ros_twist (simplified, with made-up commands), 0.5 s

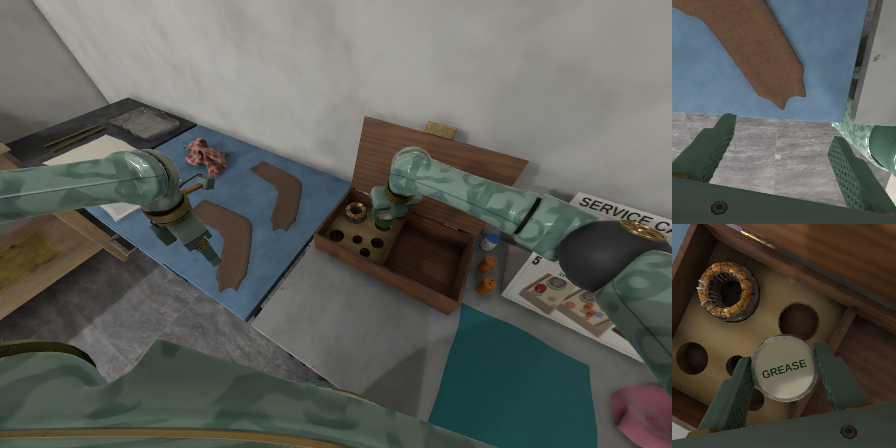R 575 -9 128, 29 12 -95, 41 -91 1, 52. L 325 377 170, -1 0 -100, -42 -91 0, 81. Base. Head 14 52. Camera 132 19 610, 60 16 -78, 25 -97 0

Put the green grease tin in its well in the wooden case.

right_twist: {linear: {x: 0.031, y: -0.006, z: -0.004}, angular: {x: 0.00, y: 0.00, z: 0.00}}
right_gripper: {position: 0.042}
left_twist: {linear: {x: 0.000, y: 0.000, z: 0.000}, angular: {x: 0.00, y: 0.00, z: 0.00}}
left_gripper: {position: 0.081}
cmd_vel: {linear: {x: 0.000, y: 0.000}, angular: {z: -0.002}}
head: {pan: 0.00, tilt: 0.00}
